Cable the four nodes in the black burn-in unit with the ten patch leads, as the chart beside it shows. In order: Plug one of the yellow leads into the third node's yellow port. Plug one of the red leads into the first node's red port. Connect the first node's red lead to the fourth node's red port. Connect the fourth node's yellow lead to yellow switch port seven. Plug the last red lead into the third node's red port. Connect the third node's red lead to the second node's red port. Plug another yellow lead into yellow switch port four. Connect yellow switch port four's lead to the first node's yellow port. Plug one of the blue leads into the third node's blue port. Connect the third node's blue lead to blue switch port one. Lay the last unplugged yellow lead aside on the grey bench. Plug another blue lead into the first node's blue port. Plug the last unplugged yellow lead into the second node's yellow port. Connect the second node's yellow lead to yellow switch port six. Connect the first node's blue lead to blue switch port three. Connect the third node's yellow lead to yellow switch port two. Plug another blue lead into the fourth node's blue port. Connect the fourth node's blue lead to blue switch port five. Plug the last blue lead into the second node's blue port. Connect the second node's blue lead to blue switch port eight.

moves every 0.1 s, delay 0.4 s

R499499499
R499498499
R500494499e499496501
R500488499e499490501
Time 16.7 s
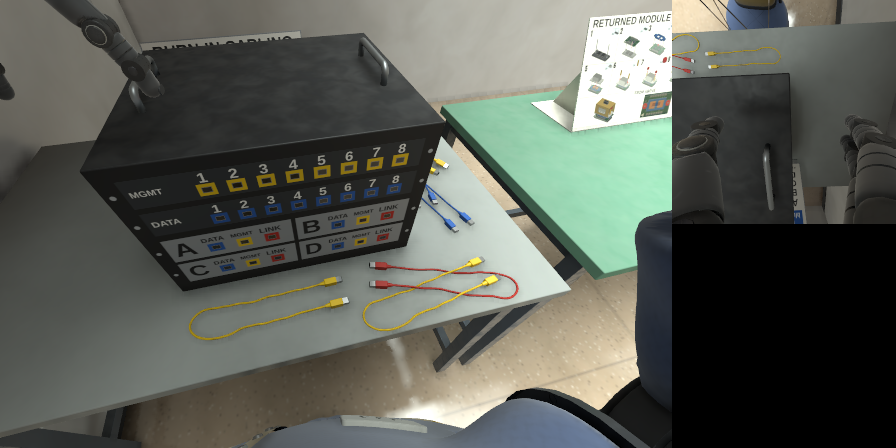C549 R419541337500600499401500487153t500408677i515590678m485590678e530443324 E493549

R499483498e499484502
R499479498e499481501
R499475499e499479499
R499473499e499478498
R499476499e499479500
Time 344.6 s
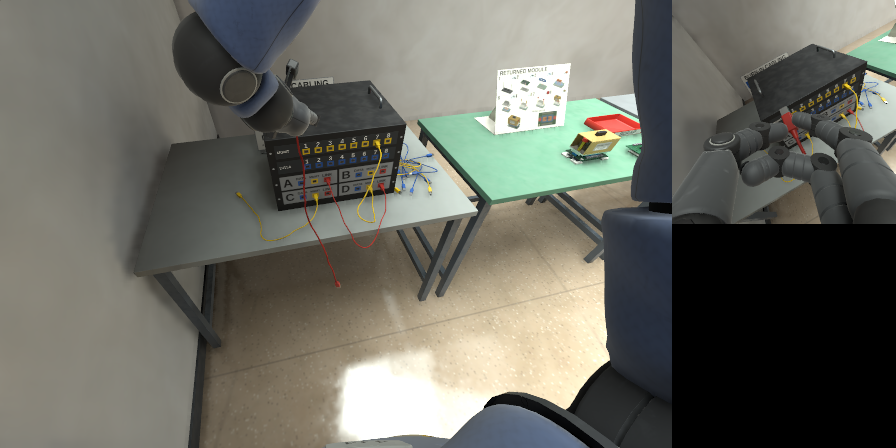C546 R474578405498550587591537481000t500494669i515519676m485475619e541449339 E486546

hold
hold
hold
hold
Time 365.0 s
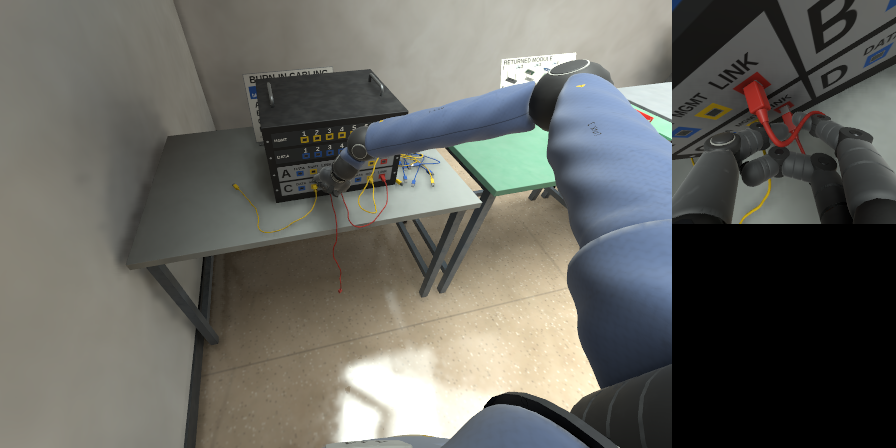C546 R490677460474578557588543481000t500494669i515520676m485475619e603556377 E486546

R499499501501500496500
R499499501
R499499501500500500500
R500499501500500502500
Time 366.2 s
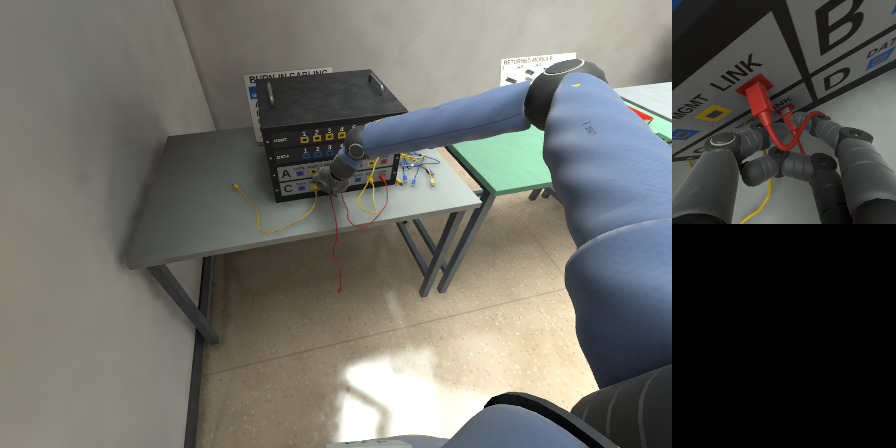C546 R489677462476578557589541481000t500495669i515520676m485475619e601556378 E486546

R500500499510504504500
R499499499510504504500
R499499499510503504500
R500499499510503504500
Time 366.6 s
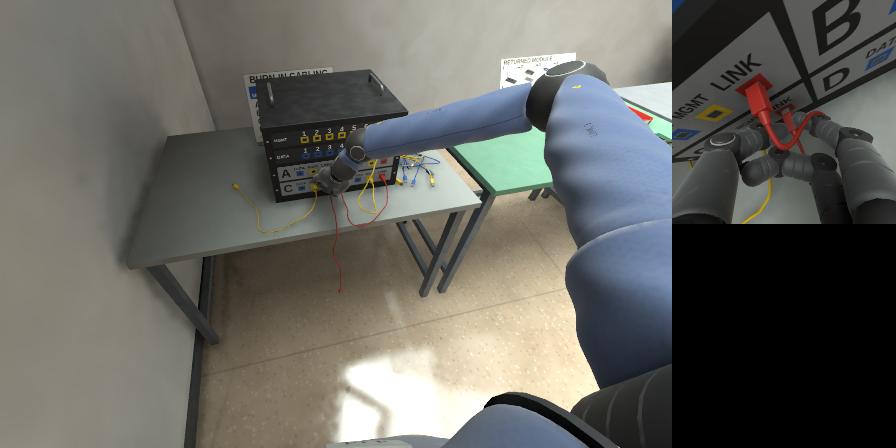C546 R490677462476577559589542482000t500494669i515520676m485475619e602556377 E486546

hold
R500498500
hold
hold
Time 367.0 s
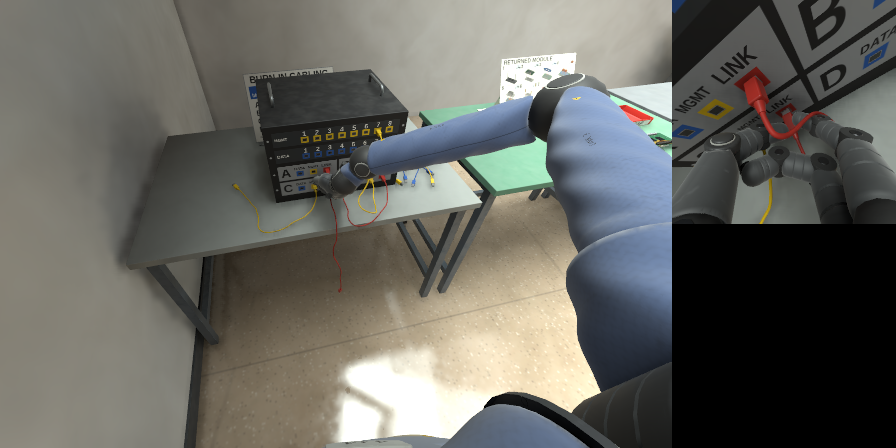C546 R489678461475566571585550484000t500494669i515520676m485475619e605561376 E486546

R499498500
R497498500
R496498502
R496498504
R496498507
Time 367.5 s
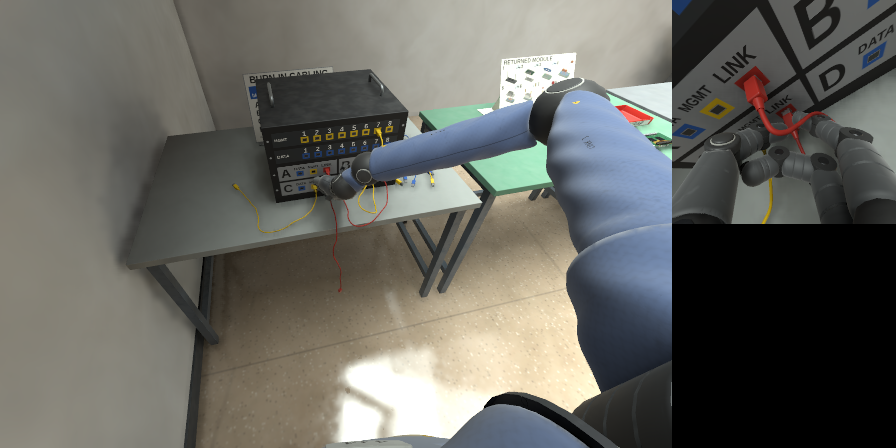C546 R489678461475563573584552485000t500494669i515520676m485475619e606562376 E486546

R496498509
R496499509
R495501508t500510494
R495502509t500509495
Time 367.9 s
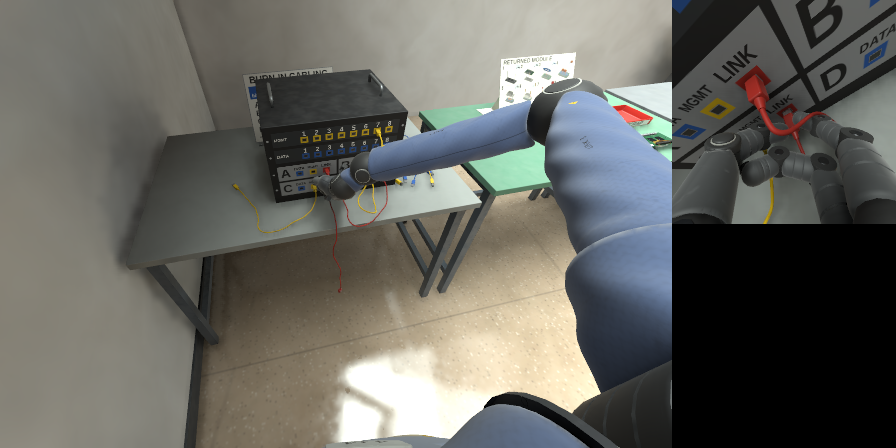C546 R488678462475563574584552484000t500495668i515520676m485475619e604563376 E486546

R494502509t500510495
hold
hold
R497502506
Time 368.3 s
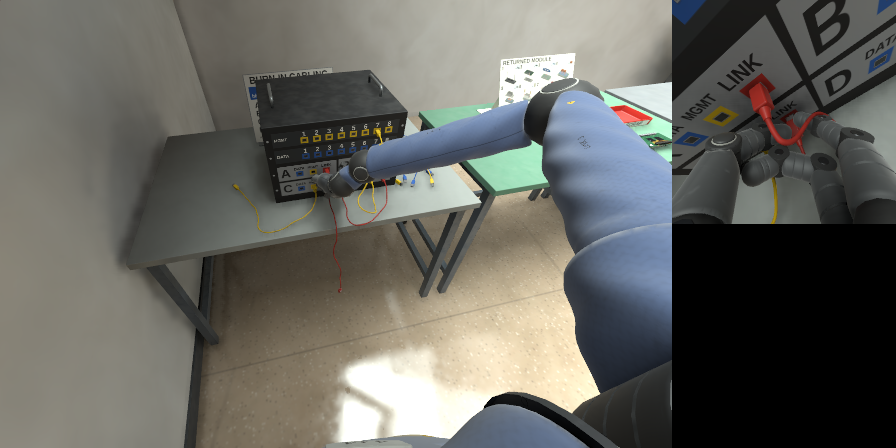C546 R488677465475563574584552484000t500498665i515521676m485475619e603563377 E486546

R499502503
R500502500
R500502498
R500502498
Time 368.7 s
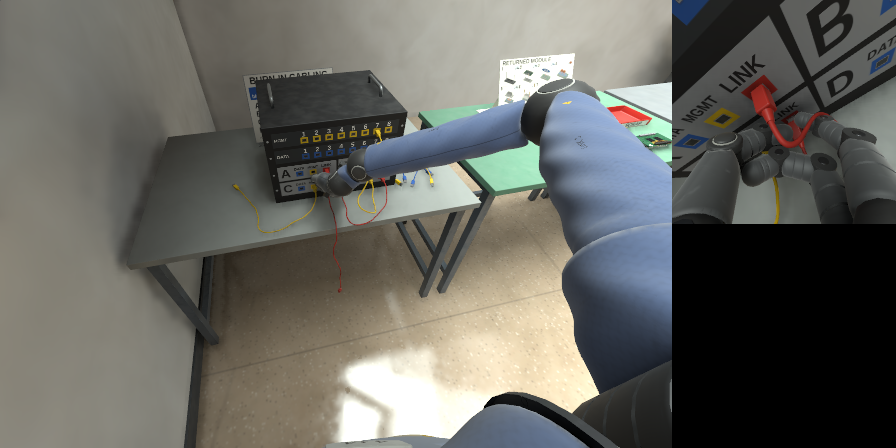C546 R487677466476563574584551483000t500500665i515523676m485475619e602563378 E486546

hold
Ri500478492
hold
hold
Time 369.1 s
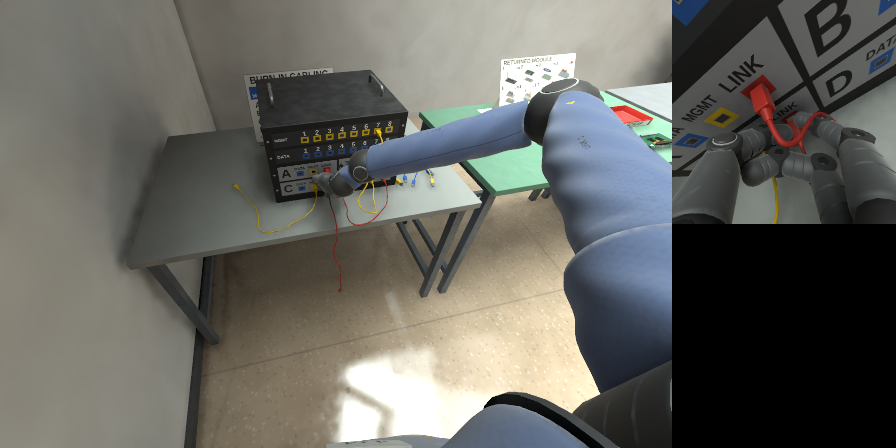C546 R488677464476563574584552484000t500499666i515522676m485475619e604563377 E486546

R499502495500500500500
R500502491
R501502488
R501502486
hold
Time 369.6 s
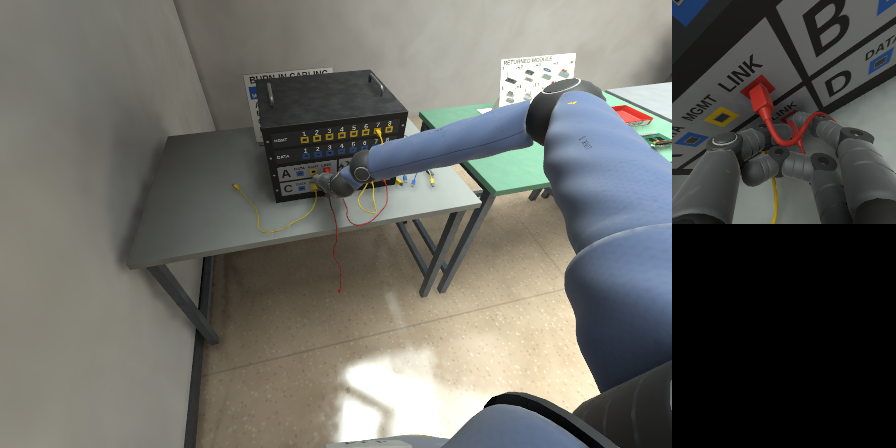C546 R488677464475562574584552484000t500498666i515521676m485475619e604563377 E486546

hold
hold
Rt500491503i500508500
Rt500487502i500511500
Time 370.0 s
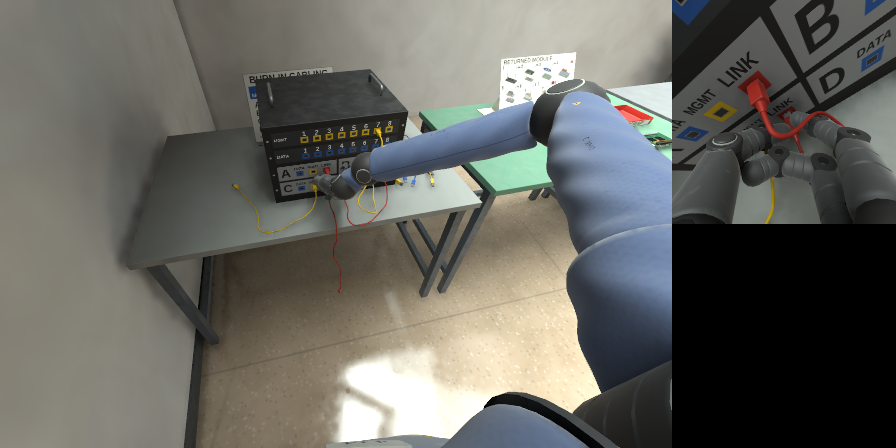C546 R489677461475562575584552484000t500498667i515517676m485475619e606563376 E486546

Rt500489500
Rt500488500i500513501
Rt500494500i500510501
Rt500497501i500504502
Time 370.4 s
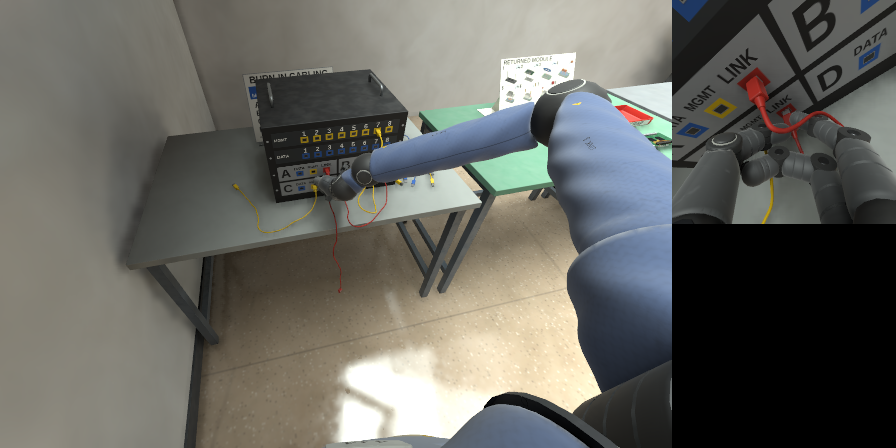C546 R489677460475562574584552484000t500495668i515518675m485475619e606563376 E486546

Rt500501500
Rt500501500i500498501
Rt500501500
hold
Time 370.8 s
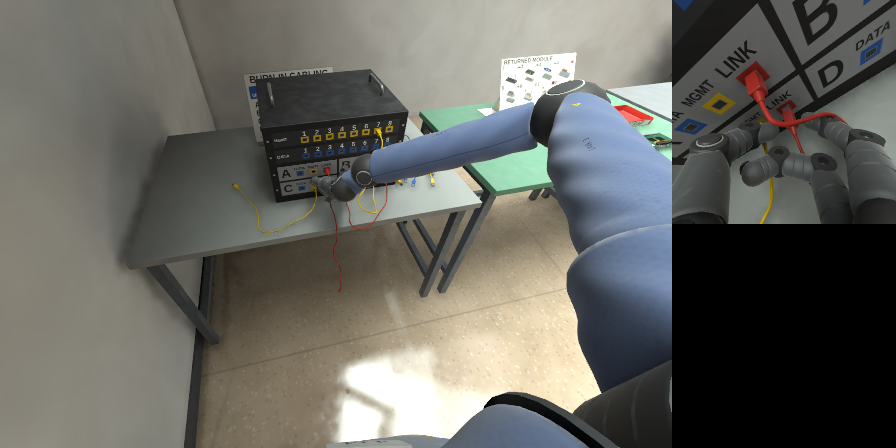C546 R489678460475562574584552484000t500482668i515532676m485475619e606563375 E486546

hold
R499499498501500496500e491499503
R499500498502501492500e483498506
R499500499502502490500
R499500499502502490500
R499501498503502489500
R499501498503502489500
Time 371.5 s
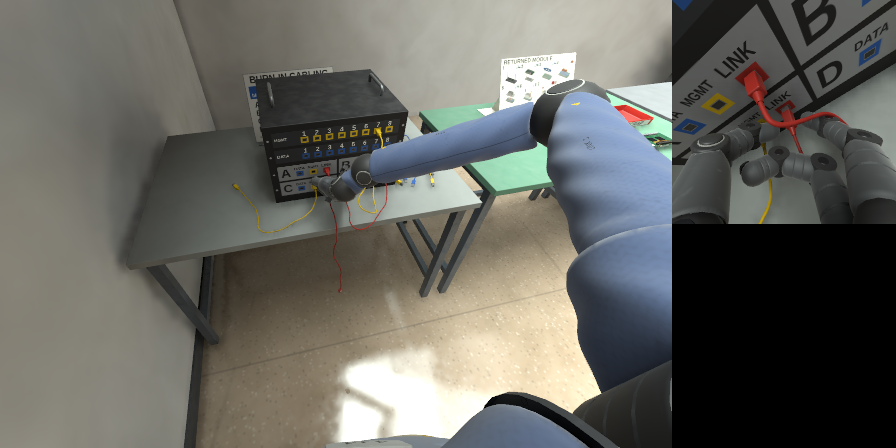C546 R489678460476563574585551485000t500483669i515531678m485475619e605563376 E486546

R499501498502502489500
R499500499502502490500
hold
hold
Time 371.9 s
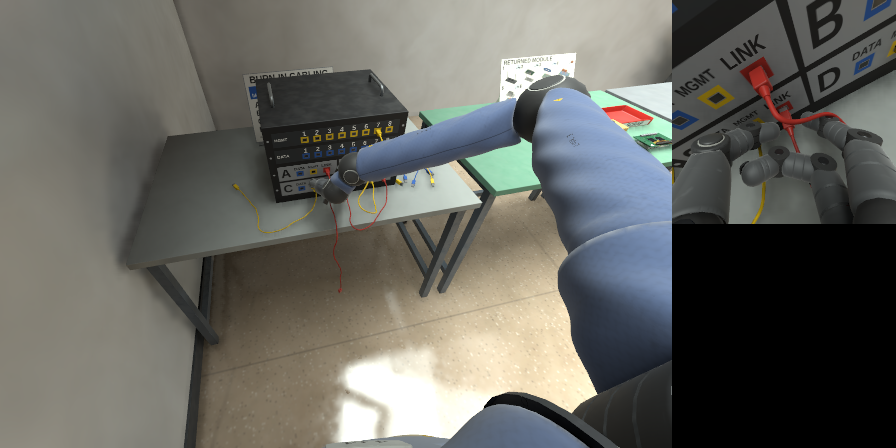C546 R490679460487563577591539484000t500483669i515531678m485475619e597562379 E486546

R499498499500501499500
hold
hold
R498500501
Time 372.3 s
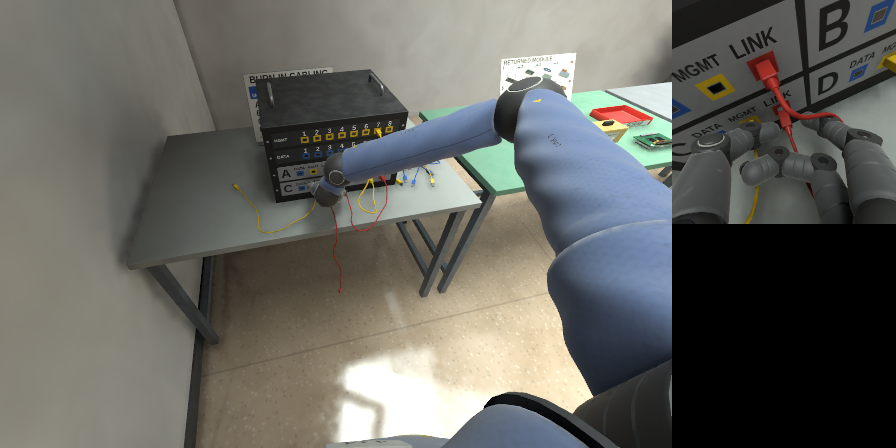C546 R490679460496561579595527484000t500483669i515531678m485475619e591564381 E486546

R497500503t500501498
Rt500501497
Rt500499497
Rt500498497
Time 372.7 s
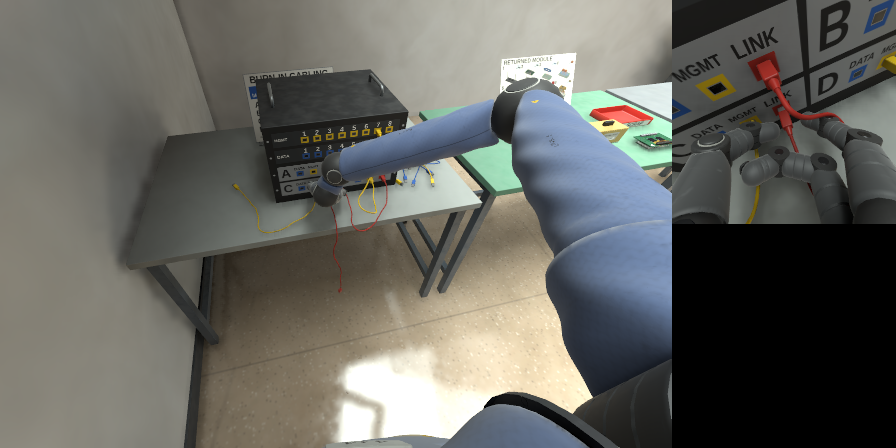C546 R490679460497562579595527483000t500483669i515531678m485475619e589564381 E486546

R499499499t500498497
Rt500497500i500490500
Rt500496504i500481494
Rt500510504i500481494
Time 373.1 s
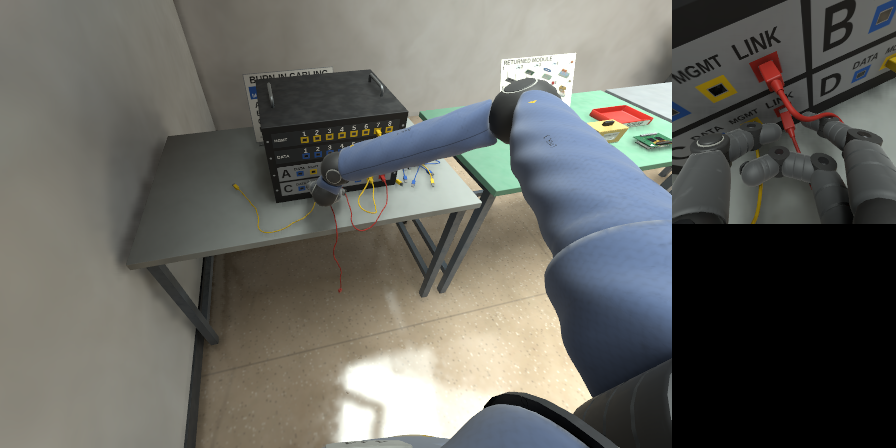C546 R489680461497562579595527483000t500485665i515531678m485475619e589564381 E486546

Rt500510504i500482493
Ri500483492
Rt500505500i500482492
hold
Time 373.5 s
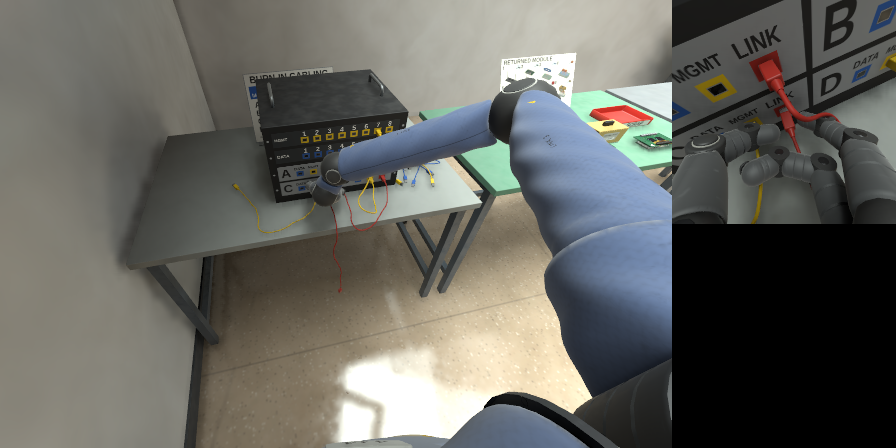C546 R489680461497562579595527483000t500483663i515523677m485475619e589564381 E486546

hold
hold
Ri500483492
hold
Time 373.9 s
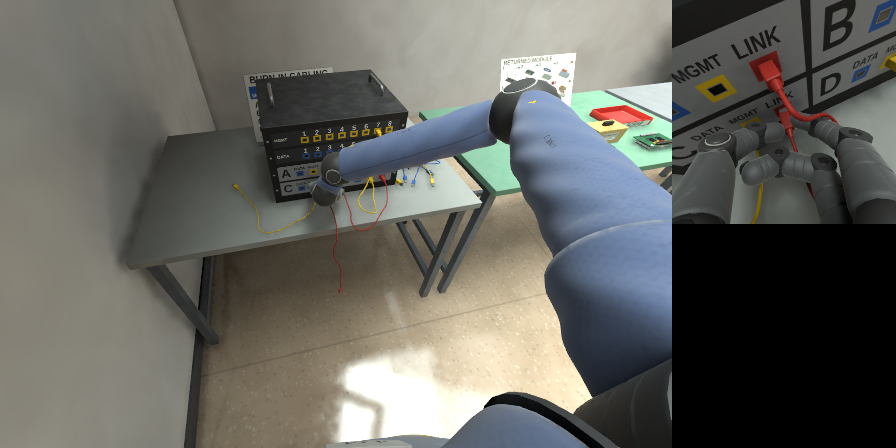C546 R489680461497562579595527483000t500489669i515517675m485475619e589564381 E486546

hold
Rt500520491
Rt500521490
Rt500519491i500481491
Rt500515492i500477490
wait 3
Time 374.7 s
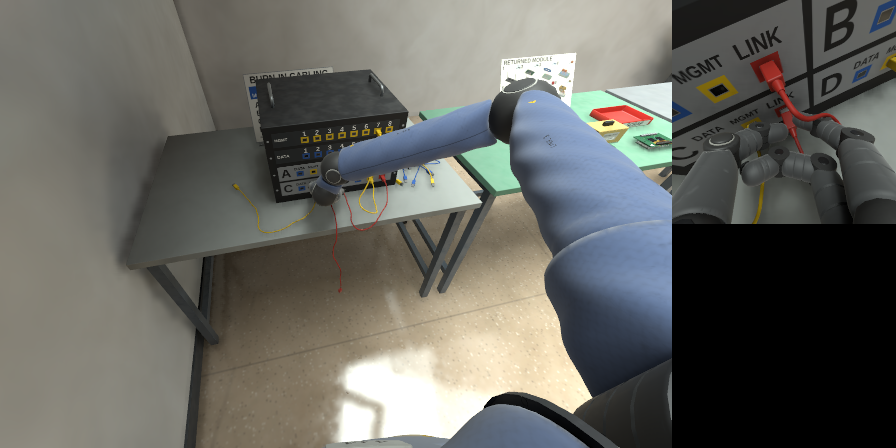C546 R489680461497562579595527483000t500494668i515521675m485475619e589564381 E486546

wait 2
R501499499499498498500
R502499499497497497500
R502499499496497497500
R502499499496497497500
R501499499498498498500
hold
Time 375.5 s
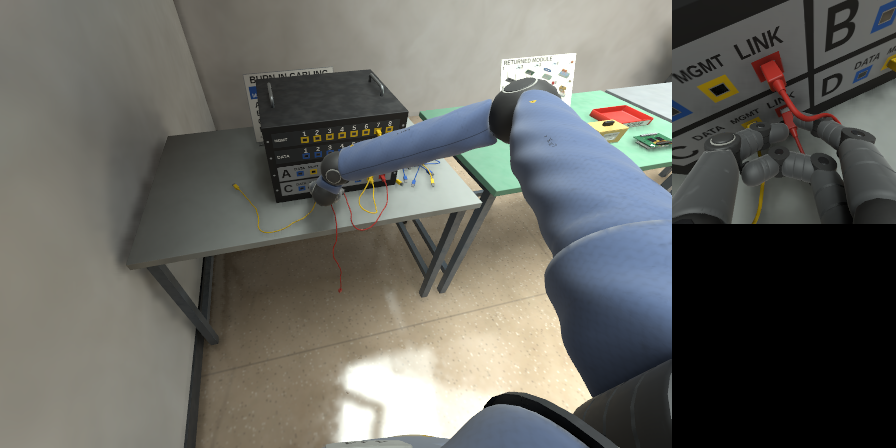C546 R489680461496562578595526484000t500495668i515521675m485475619e589564381 E486546

hold
R499499502
R498499504
R498499504
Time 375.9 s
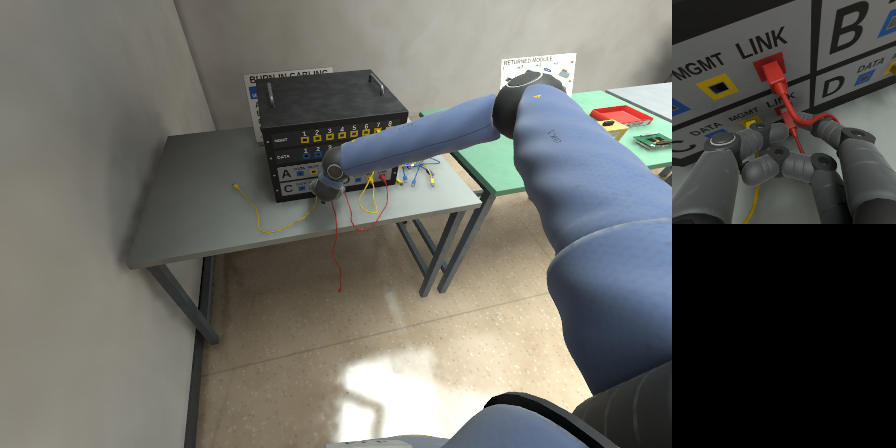C546 R490680461495566575597522487000t500495668i515521675m485475619e589562381 E486546

R499499504
hold
hold
R497499504
R496498505
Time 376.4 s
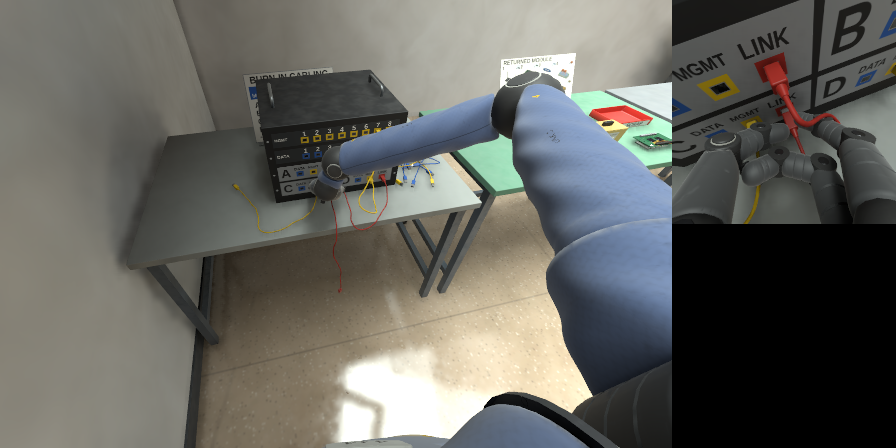C546 R489679462495566575597522487000t500495668i515522675m485475619e589562382 E486546

R496498505
R497499504
hold
hold
R497499504
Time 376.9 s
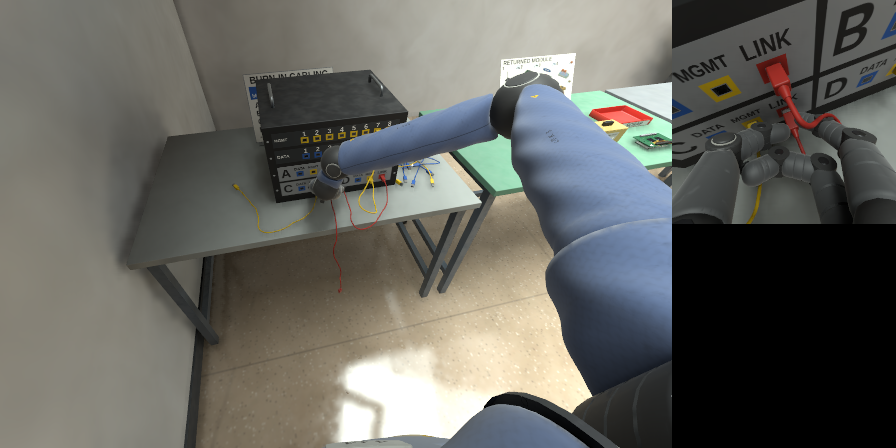C546 R488679462495566575597522487000t500496668i515522675m485475619e588562382 E486546

R496498505
R496498505
hold
R497499503
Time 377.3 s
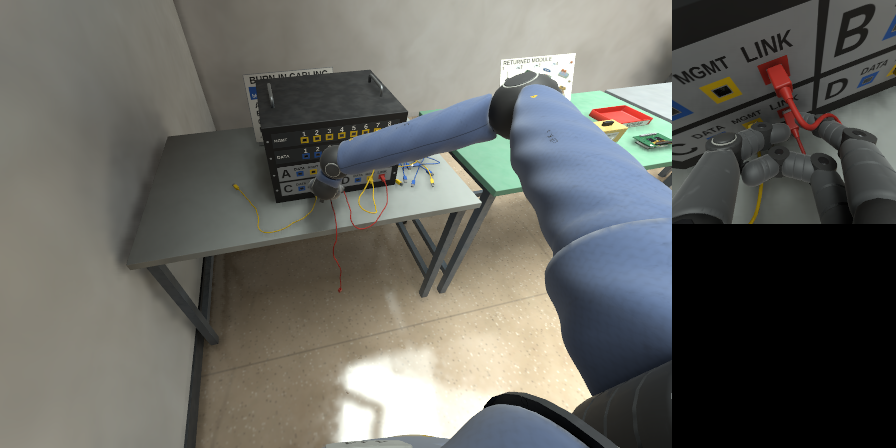C546 R488679462496566575597522486000t500497667i515523675m485475619e588562382 E486546

hold
hold
R497498502
R497498503
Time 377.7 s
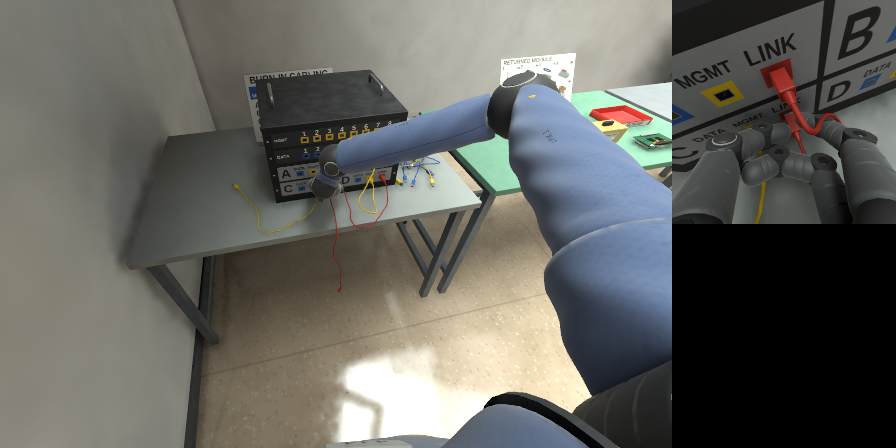C546 R488679463496566575597522486000t500497667i515523676m485475619e587562382 E486546

hold
hold
R498498505
R498498506
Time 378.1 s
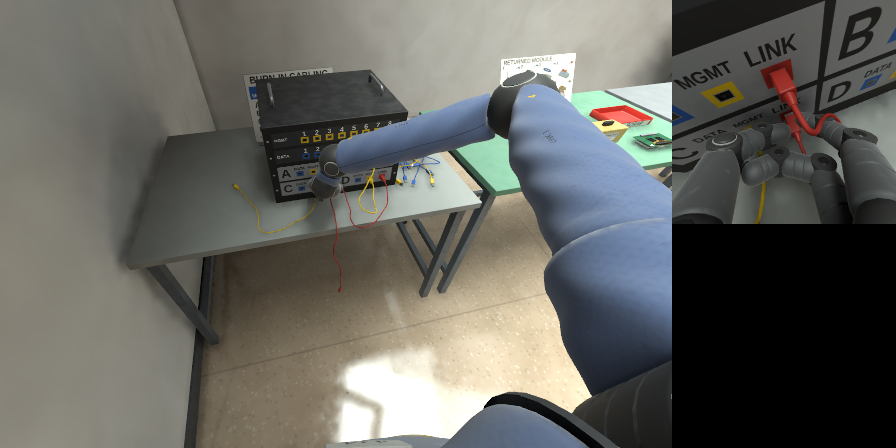C546 R488679463496566575597522486000t500497667i515524676m485475619e587562382 E486546

hold
hold
R498498503
hold
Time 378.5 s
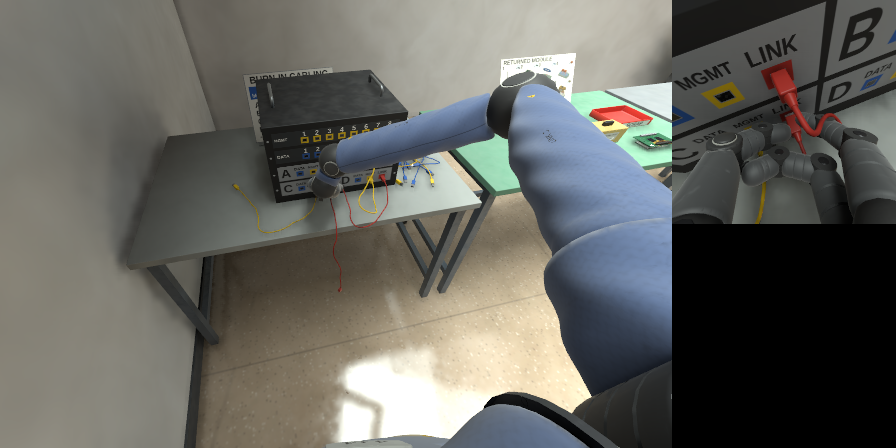C546 R488679464496566575597522486000t500498667i515524676m485475619e587562382 E486546

hold
R498498504
R497498505
hold
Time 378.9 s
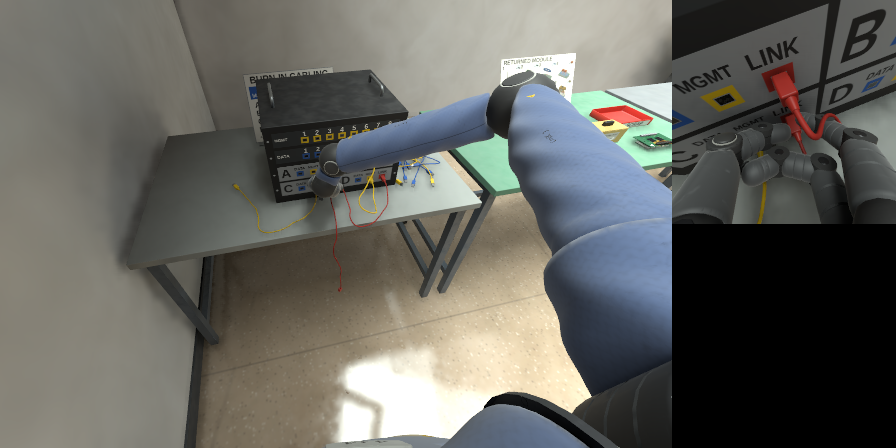C546 R488679464496566575597522486000t500497667i515524676m485475619e587562382 E486546

hold
R499498498
R501498493e502497499
R501498492
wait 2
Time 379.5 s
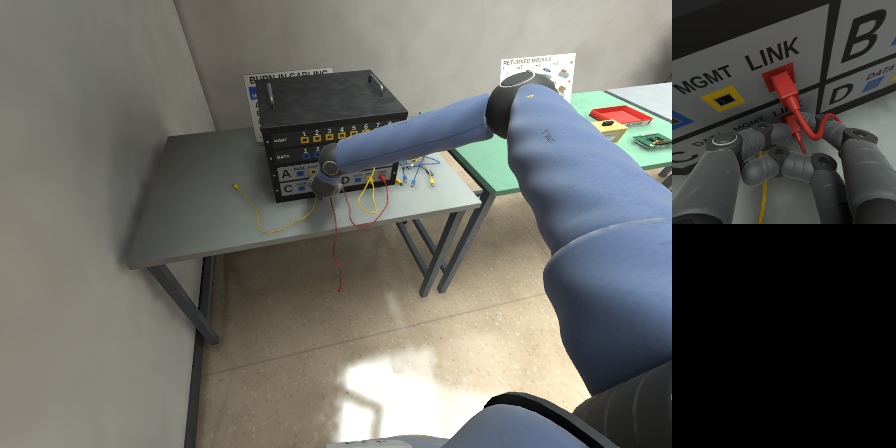C546 R487679465496566575597522486000t500498667i515524676m485475619e586562382 E486546

hold
Rt500486503i500512500
Rt500489500i500513501
Rt500489500i500514501
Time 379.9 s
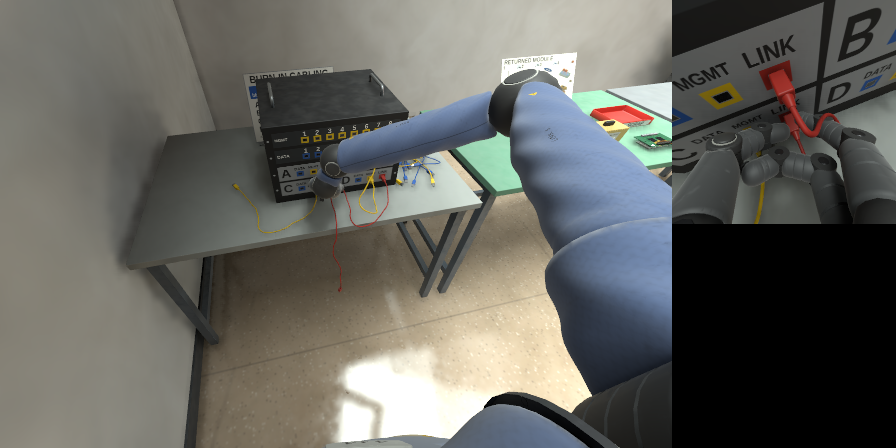C547 R488679463495566575597522487000t500496668i515522676m485475619e588561381 E486546

Rt500489499i500513501
Rt500489499i500504500
Rt500493498i500499500
Rt500501497
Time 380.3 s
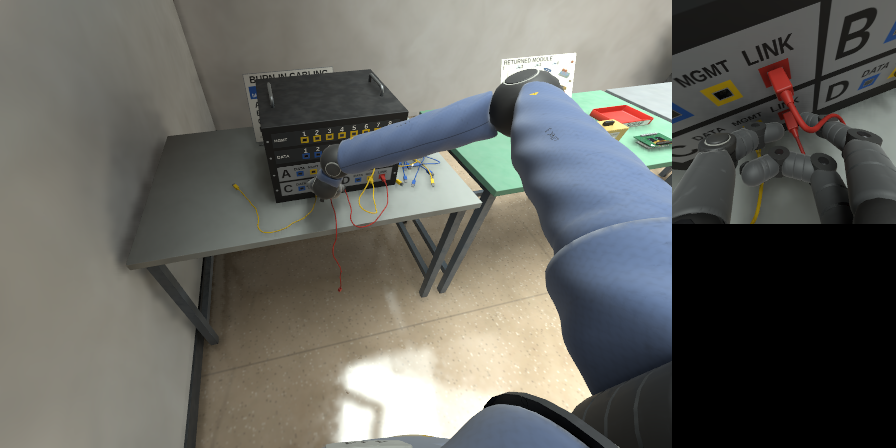C546 R488679462495566575597522487000t500487669i515531677m485475619e588561382 E486546

Rt500510496
Rt500516496
hold
Rt500508499i500499501
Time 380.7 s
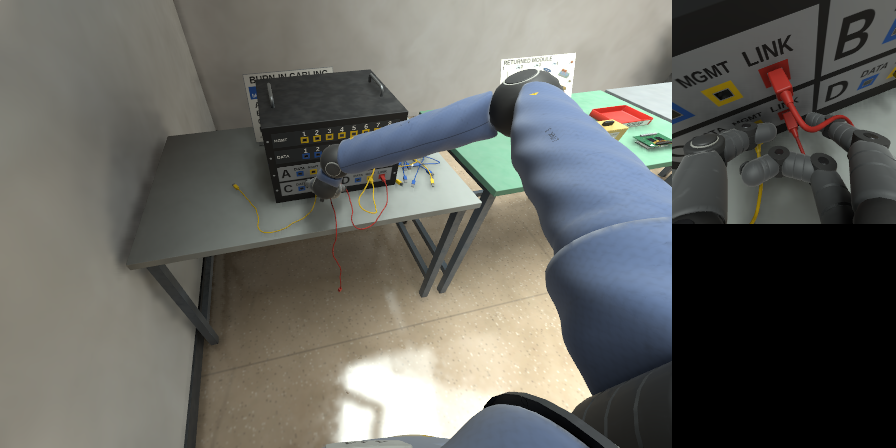C546 R488679462495566575597522487004t500479666i515536677m485475619e588561382 E486546

hold
Ri500500501
hold
R500495495
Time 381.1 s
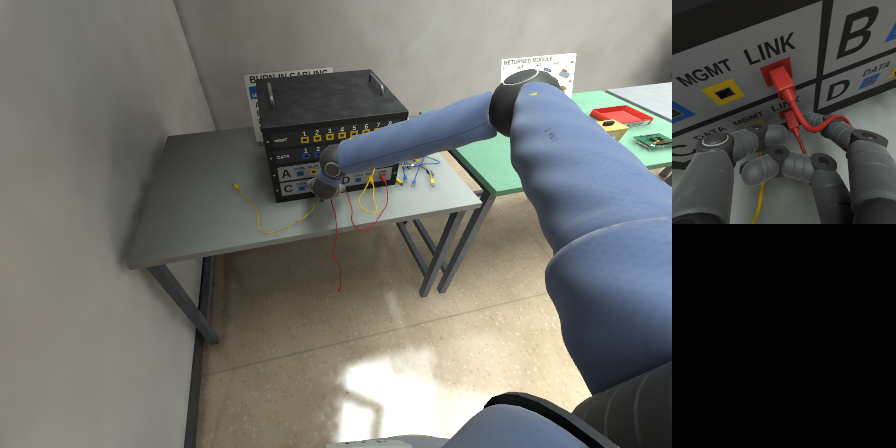C546 R488679462495566575597522487000t500494662i515535677m485475619e588561382 E486546

R501490488
R504484477
R508480466
R510480457
R511483452500500499500
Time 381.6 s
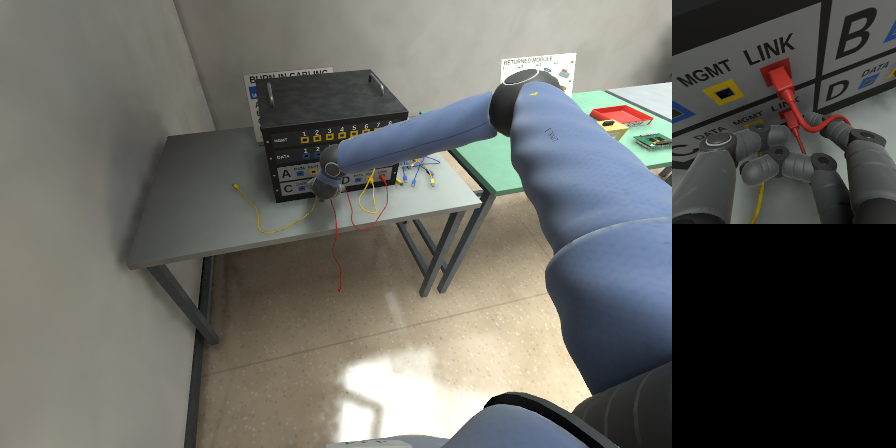C546 R488678461495566575597522487000t500496662i515535678m485475619e588561381 E486546

R511485451e511496496
R511486451e508496498
R511486451e506498499
R510486452e501497500
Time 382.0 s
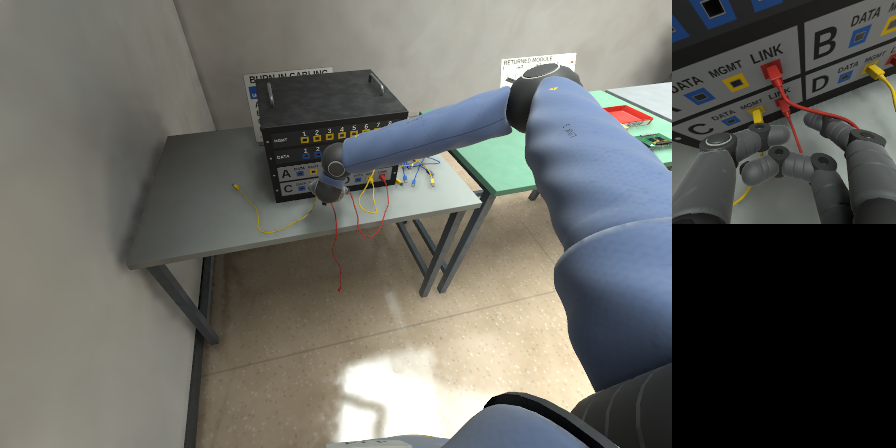C546 R491671449495566575597522487000t500496662i515535678m485475619e595558380 E486546

R508488459e497497502
R506491469e494498502
R503496481e495500503
R501497492e497500502
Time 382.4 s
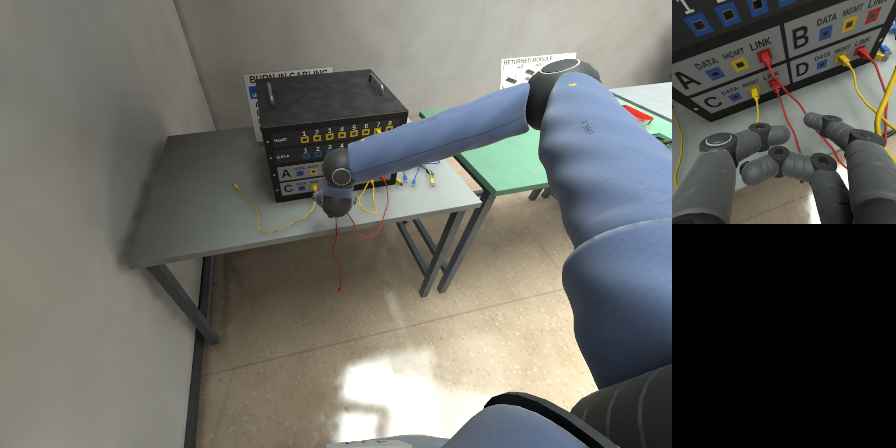C546 R497665428495565575597522488000t500496662i515535678m485475619e599556378 E486546

hold
hold
R499497499500500500500
R499498498
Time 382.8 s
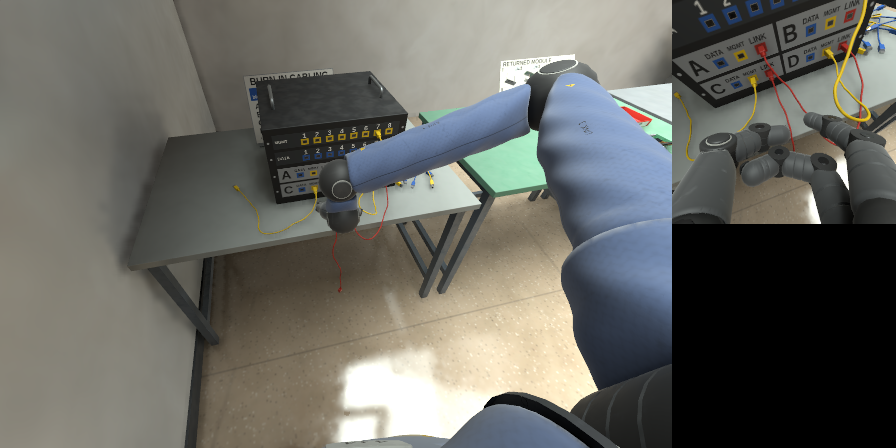C546 R500664415495566575597522487000t500496662i515535678m485475619e598556379 E486546

hold
Rt500492504i500496500
Rt500483506
Rt500484506
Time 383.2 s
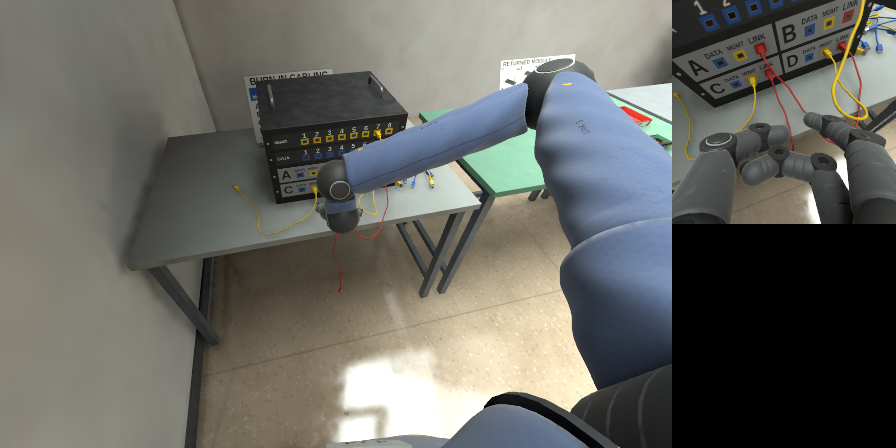C546 R500663415495566575597522487000t500496662i515535678m485475619e598556379 E486546

Rt500489503
Ri500499500
Rt500498501
hold
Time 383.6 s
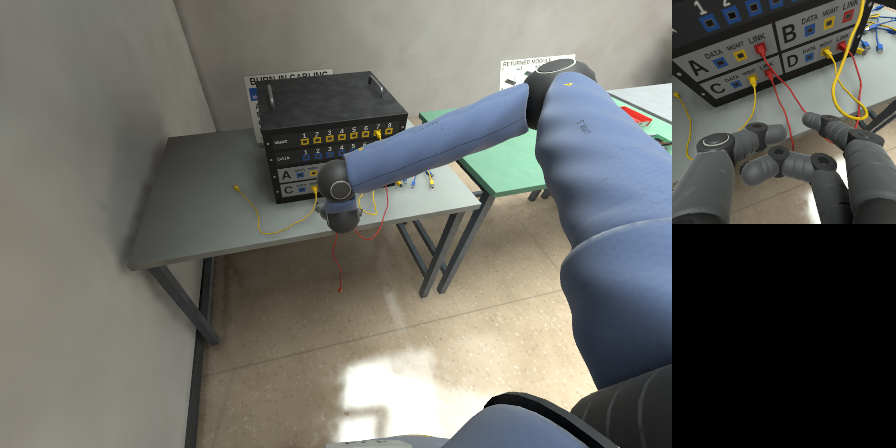C546 R500663415495566575597522487000t500489665i515532678m485475619e598556379 E486546

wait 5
R498498497
hold
hold
hold
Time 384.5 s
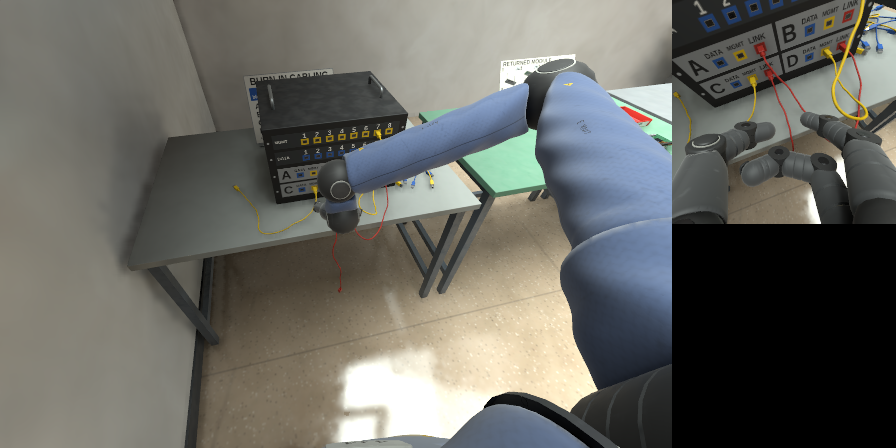C546 R500663415495566575597522487003t500478669i515531678m485475619e598556379 E486546

R500499500499503503500
R501499501497506507500
R502498500493509512500
R503498498490511517500
